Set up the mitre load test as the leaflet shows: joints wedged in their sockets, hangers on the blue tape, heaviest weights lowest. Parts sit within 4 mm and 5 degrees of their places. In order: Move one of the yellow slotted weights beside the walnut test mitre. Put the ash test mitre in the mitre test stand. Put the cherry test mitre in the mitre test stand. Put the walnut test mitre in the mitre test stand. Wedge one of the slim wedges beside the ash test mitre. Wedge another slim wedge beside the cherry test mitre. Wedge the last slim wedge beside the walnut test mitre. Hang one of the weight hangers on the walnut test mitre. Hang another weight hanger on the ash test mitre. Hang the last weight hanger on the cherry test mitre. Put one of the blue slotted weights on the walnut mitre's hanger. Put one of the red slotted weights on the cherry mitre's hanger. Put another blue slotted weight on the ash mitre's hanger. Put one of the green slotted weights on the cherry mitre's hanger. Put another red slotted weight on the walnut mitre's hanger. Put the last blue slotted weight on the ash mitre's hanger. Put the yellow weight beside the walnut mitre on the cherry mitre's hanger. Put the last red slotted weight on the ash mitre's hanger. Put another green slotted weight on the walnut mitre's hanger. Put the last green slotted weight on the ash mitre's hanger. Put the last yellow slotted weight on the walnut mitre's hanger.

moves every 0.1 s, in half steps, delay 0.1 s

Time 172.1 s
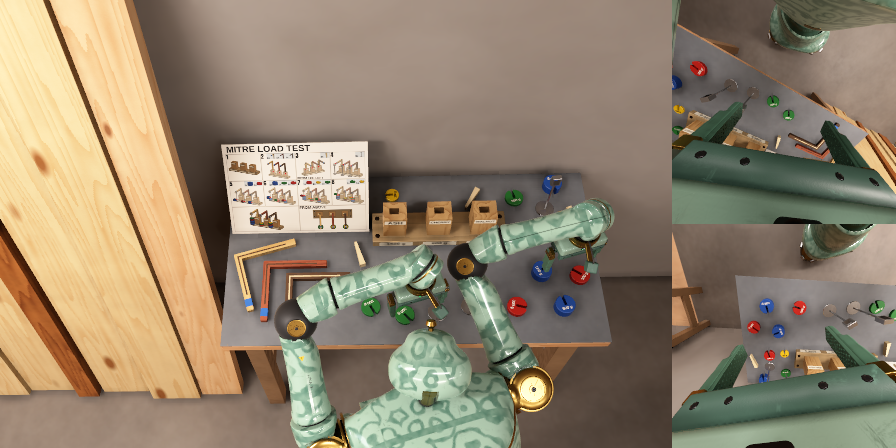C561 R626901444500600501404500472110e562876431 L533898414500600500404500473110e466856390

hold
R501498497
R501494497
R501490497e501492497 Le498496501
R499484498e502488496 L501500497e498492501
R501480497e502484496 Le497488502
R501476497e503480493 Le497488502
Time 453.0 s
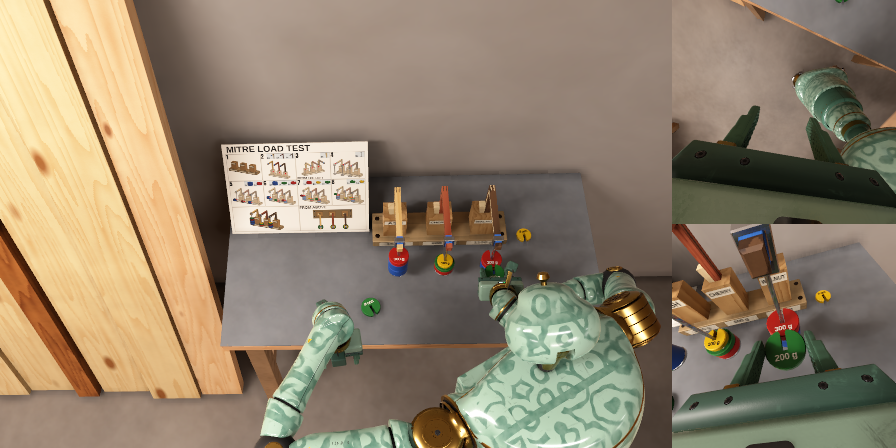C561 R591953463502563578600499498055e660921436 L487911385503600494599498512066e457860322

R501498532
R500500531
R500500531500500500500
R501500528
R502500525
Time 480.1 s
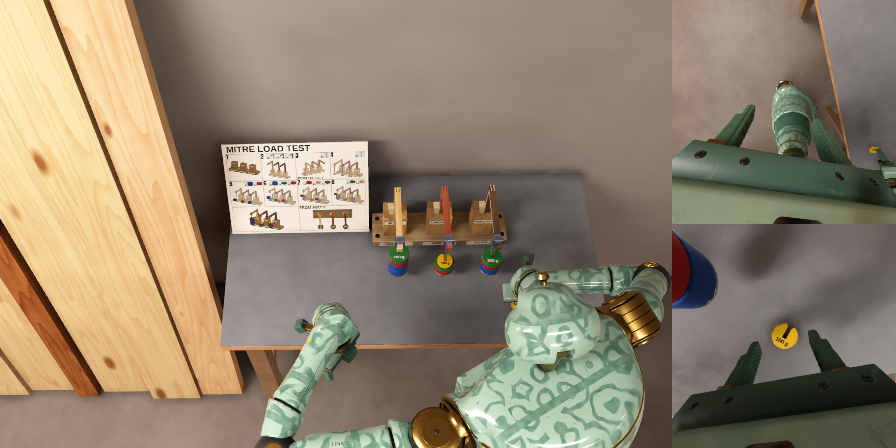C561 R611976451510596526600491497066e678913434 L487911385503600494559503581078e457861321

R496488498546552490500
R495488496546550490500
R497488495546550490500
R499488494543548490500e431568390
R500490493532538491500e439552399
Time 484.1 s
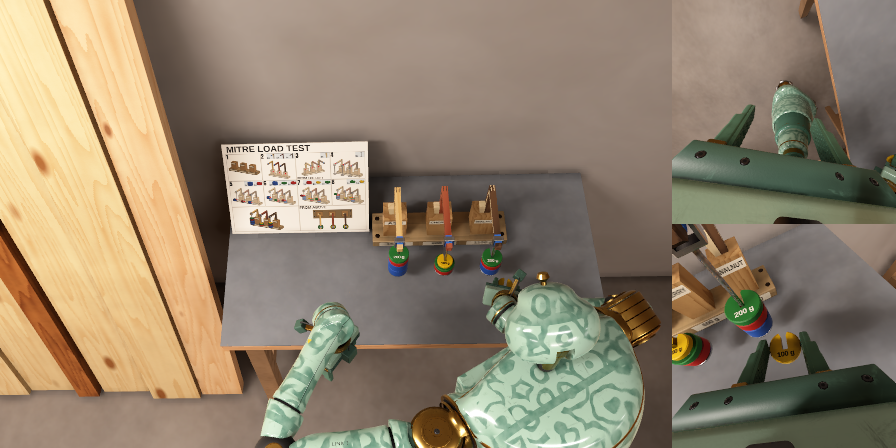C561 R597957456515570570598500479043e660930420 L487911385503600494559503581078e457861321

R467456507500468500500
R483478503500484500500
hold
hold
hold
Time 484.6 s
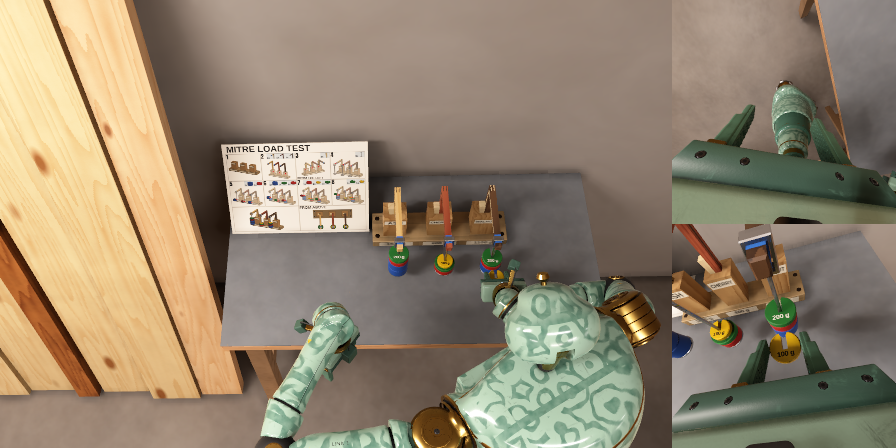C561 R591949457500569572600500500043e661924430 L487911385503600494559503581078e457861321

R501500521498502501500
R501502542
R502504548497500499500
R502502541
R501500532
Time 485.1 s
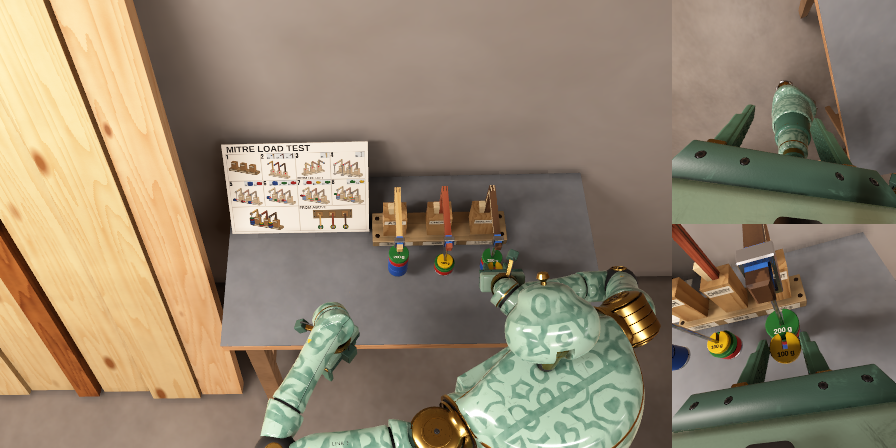C561 R591950465501570571600499499043e662921435 L487911385503600494559503581078e457861321

R499498529
R501500528
R502500529
R503502527
R500502523
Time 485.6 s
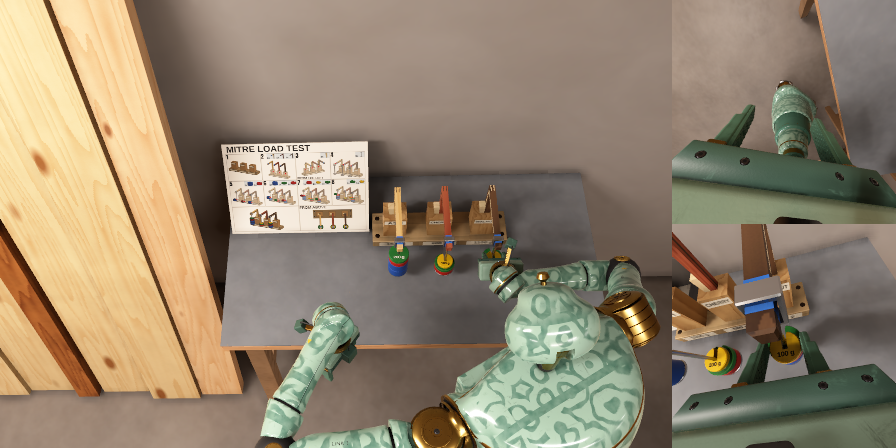C561 R591950473501570571600500499043e663916440 L487911385503600494559503581078e457861321

R500504512
R501506502
R502506499
hold
hold
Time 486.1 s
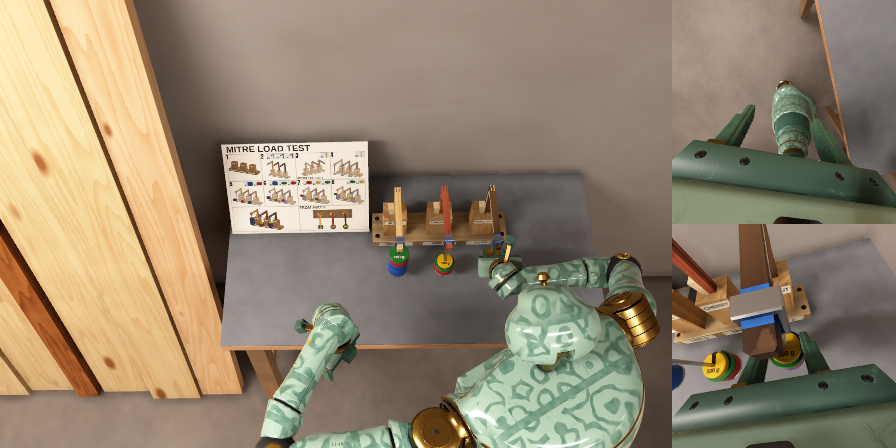C561 R591951475501570571600500499043e663915441 L487911385503600494559503581078e457861321

R500502500
hold
R500502500499502498523
hold
R500502500500500500500
hold
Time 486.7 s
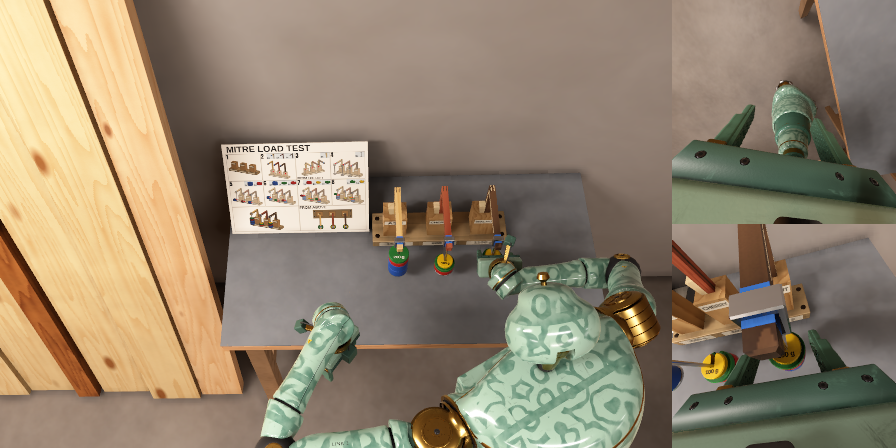C561 R591952475502570571600499499066e663915441 L487911385503600494559503581078e457861321

R501498497
R499494479
R499492458
R500492443
R498494437
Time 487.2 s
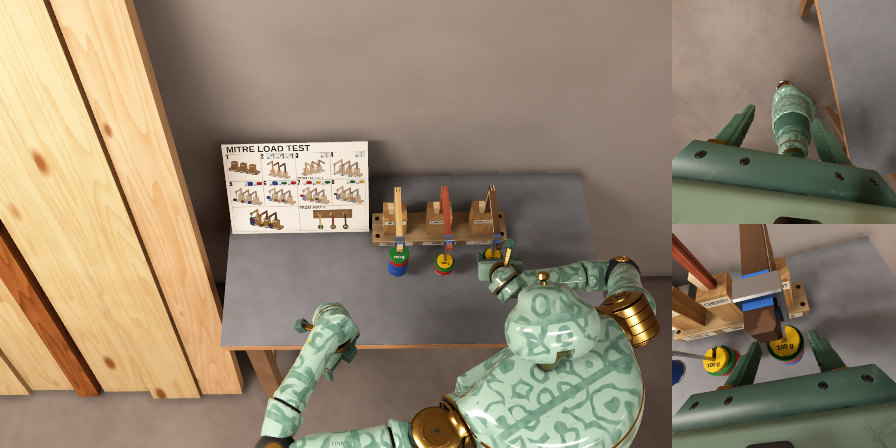C561 R591951471501570571600499499066e662917439 L487911385503600494559503581078e457861321

R498496428
R499498423e486542447
R498500433
R497500454500500500500
R499500479
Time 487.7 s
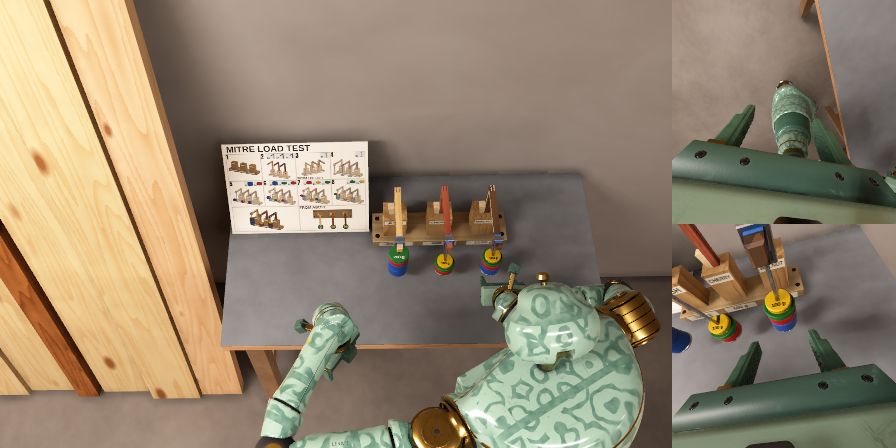C561 R591950453501570571600499499066e660927427 L487911385503600494559503581078e457861321

R501500494
hold
hold
hold
hold
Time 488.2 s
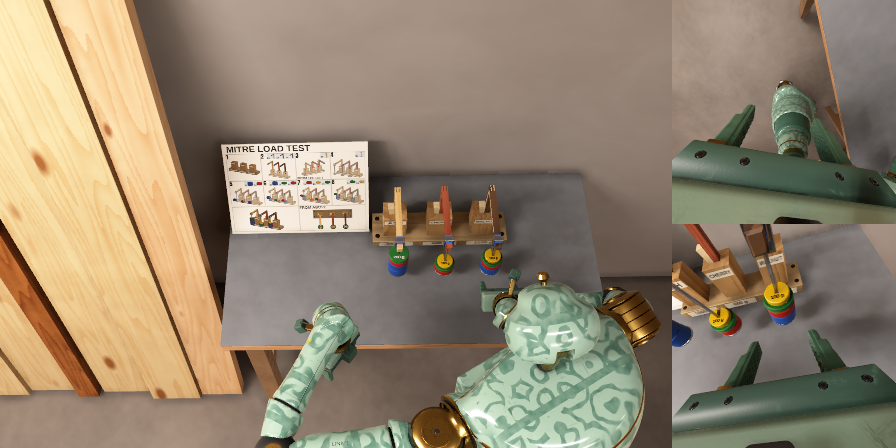C561 R591950450501570571600499499066e659928425 L487911385503600494559503581078e457861321

hold
hold
hold
hold
hold
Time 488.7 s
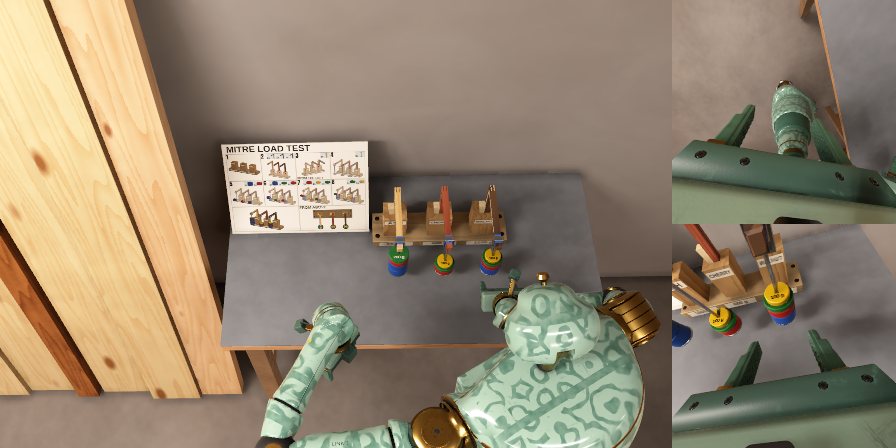C561 R591950450501570571600499499066e659928425 L487911385503600494559503581078e457861321

done
